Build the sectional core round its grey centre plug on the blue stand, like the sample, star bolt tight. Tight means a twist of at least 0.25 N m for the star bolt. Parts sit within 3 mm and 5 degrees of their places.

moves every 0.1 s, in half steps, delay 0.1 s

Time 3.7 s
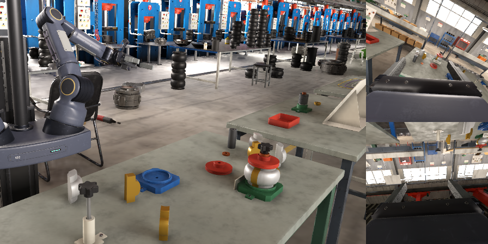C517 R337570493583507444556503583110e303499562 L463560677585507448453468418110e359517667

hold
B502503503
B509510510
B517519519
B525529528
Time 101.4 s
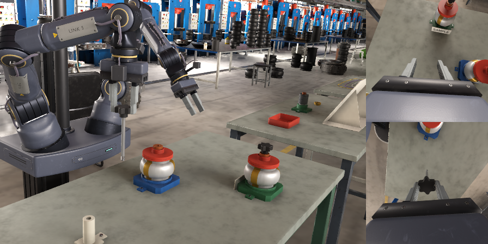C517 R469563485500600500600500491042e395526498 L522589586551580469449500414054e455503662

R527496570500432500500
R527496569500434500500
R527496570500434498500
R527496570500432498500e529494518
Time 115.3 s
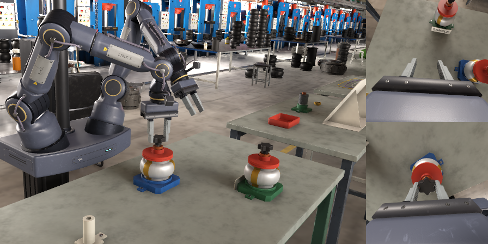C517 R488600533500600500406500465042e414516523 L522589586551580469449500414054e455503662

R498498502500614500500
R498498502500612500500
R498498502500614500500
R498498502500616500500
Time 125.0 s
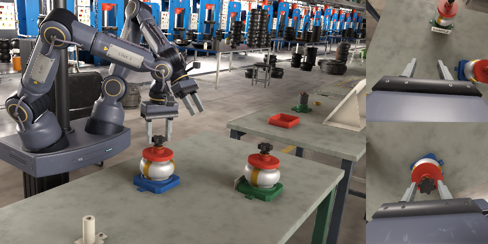C517 R488600533500600500417500444055e414515524 L522589586551580469448500414054e455503662

R498500500500378500500
R496500499500376500500
R498498502500376500500
R498498502500378500500
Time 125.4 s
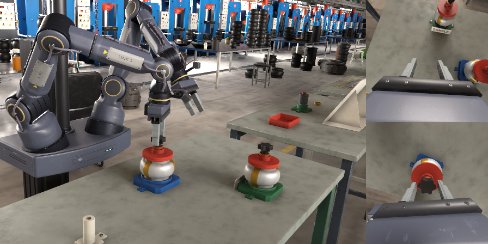C517 R488600533500600500493500400055e414519518 L522589586551580469448500414054e454503662

R498498500500378500500e504524470
R498500500500378500500
R498500500500380500500
R498498502500378500500
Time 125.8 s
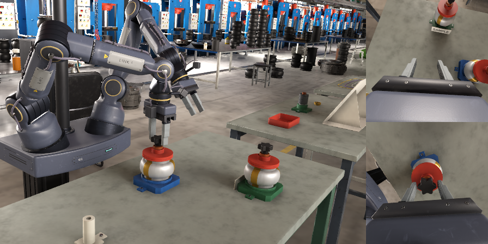C517 R488600533500600500573500431055e414524512 L522589586551580469448500414054e454503662

R498500502500376500500
R498500500500378500500e505528473
R496500499500376500500
R498498500500378500500
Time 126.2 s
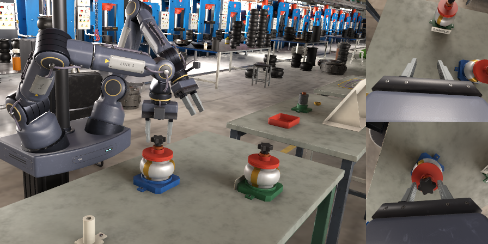C517 R488600533499600500597500526055e415530505 L522589586551580469449500414054e455503662

R498498502500378500500
R498498502500378498500e504530478
R498500502500378498500
R496500499500378500500
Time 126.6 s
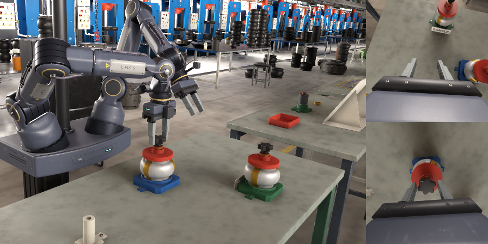C517 R488600533500600500540500592055e416535501 L522589586551580469448500414054e454503662

R498498500500388500476
R498498500500430500500
R498500502500474500500
hold
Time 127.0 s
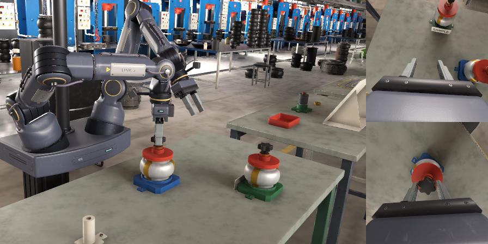C517 R488600533500600500487500599042e417538500 L522589586551580469448500414054e454503662

R498500500500500500500
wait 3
R498500500500546500500e500498502
R498500500500594500500
R498500500500614500500
